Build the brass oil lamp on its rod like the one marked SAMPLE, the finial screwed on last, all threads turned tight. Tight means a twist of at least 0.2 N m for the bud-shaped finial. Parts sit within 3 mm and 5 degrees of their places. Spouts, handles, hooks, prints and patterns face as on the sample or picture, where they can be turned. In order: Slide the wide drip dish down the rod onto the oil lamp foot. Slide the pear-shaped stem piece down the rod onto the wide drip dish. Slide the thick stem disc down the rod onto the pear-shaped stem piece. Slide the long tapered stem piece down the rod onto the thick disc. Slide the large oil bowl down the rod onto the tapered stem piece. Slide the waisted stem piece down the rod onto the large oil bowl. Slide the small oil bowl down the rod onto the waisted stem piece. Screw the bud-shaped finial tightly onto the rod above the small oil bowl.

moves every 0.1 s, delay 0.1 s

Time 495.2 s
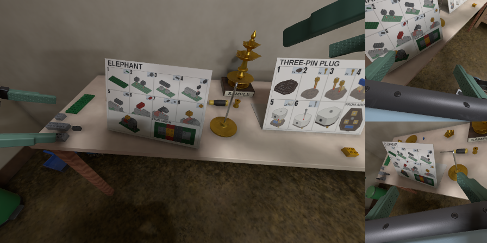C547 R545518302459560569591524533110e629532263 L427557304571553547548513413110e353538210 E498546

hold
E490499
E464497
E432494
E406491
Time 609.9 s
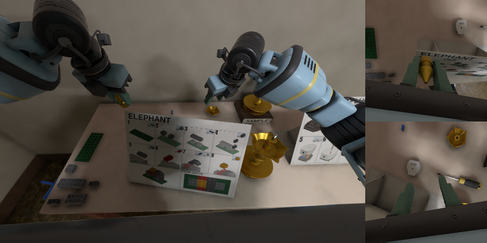C549 R528588351485593532589499545046e598564296 L453572329507596526597500476025e386547283 E497549

B506467505
B506465506
B506464505
B506463505
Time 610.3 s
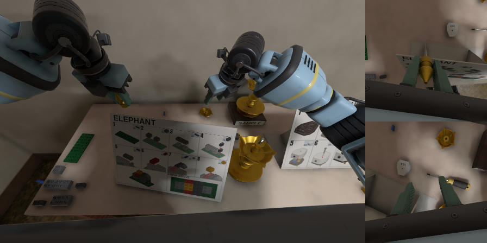C549 R528588351485593532589499545046e598564296 L453572329507596526597500476025e386547283 E497549

B506463505
B506464506
B506464506
B505465505
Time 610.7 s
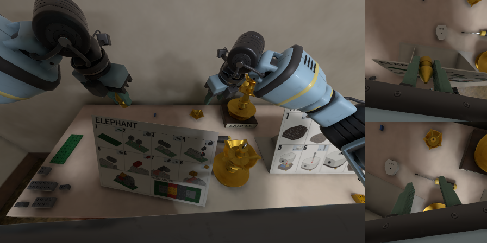C549 R528588351484593532589500545046e598564296 L453572329507596526597500476025e386547283 E497549

B505468504
B505471504
B505473504
B504477504
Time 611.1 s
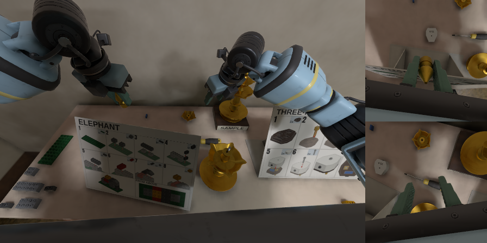C549 R528588351484593532589500545046e598564296 L453571329507596526597500476025e385547283 E497549

B503480503
B502484502
B502489501
B501493501
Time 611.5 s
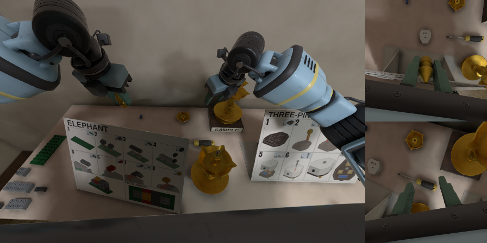C549 R528588351484593532589500545046e599564296 L453572329507596526597500476025e386547283 E497549

hold
hold
hold
R495507504500501500500
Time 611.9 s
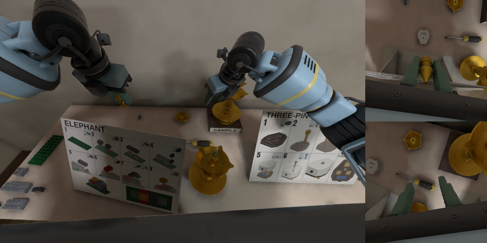C549 R528588351484593532589500545046e598564296 L453572329507596526597500476025e386547283 E497549

R491515510501501500496
R485524516501502501500
R480529521501503501496
R477534523502503501500
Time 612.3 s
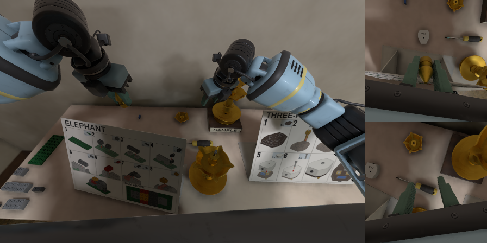C549 R524594355485593533590500543042e594567297 L453572329507596526597500476025e386547283 E497549

R477535524503502501497
R477535524503502501500
R477534524502502501500
R477534525502502501500
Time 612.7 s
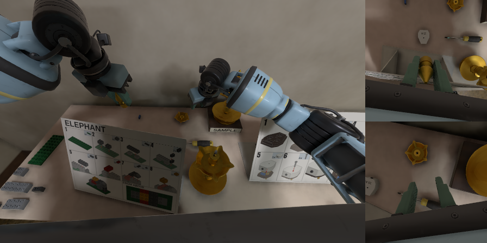C549 R514609365485592536592500539035e583573299 L453572329507596526597500476025e386547283 E497549

R478534526503502501497
R478534525503502501500
R480531523503502501500
R484524518502502501500
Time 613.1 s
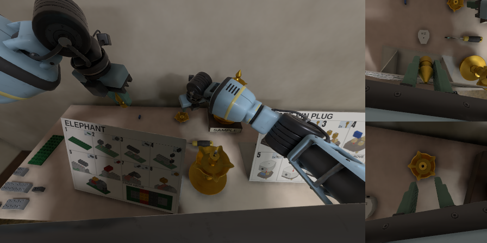C549 R505624376485591539593500536032e568577300 L453572329507596526597500476025e386547283 E497549

R490516513502501501500
R495507507
hold
hold
